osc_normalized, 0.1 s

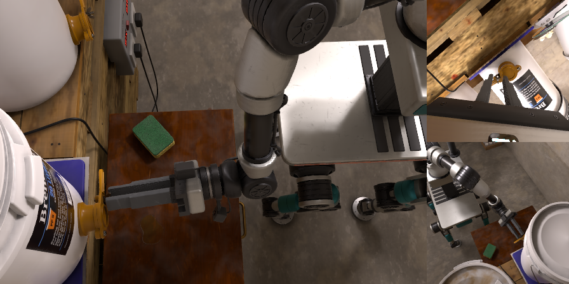R 647 297 235, 99 12 0, -8 67 73, 28. Camera 467 461 1009, -1 -33 -95, -100 4 0

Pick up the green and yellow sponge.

[-0.013, -0.004, 0.000, -0.012, 0.001, 0.000, 0.42]
